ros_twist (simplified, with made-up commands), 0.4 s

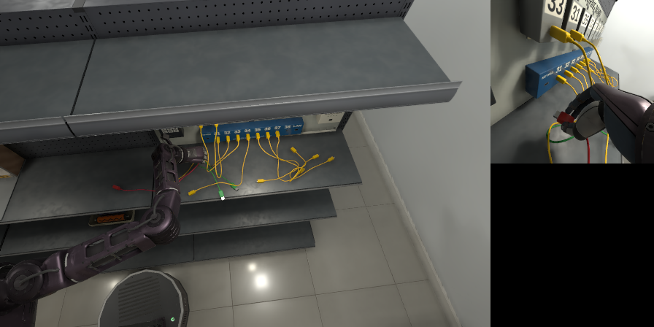R 447 -599 1144, 35 -4 -94, -2 -100 3, 13, tips 12 25 104, 18 51 105, 3 51 105, -11 46 102, -23 48 92. Base. Camera -126 -645 2001, 48 -13 -87, -28 -96 -1

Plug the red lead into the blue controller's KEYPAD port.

twist: {linear: {x: -0.002, y: -0.087, z: -0.006}, angular: {x: 0.17, y: -0.08, z: -0.29}}
gripper: {position: 0.000}
thumb: {thumb_x: 0.002, thumb_y: 0.007, thumb_z: -0.001}
index: {index_x: -0.002, index_y: -0.003, index_z: -0.002}
middle: {middle_x: 0.000, middle_y: 0.000, middle_z: 0.000}
ring: {ring_x: 0.000, ring_y: -0.005, ring_z: 0.000}
little: {little_x: 0.000, little_y: -0.005, little_z: 0.000}
cmd_vel: {linear: {x: 0.000, y: 0.000}, angular: {z: 0.000}}
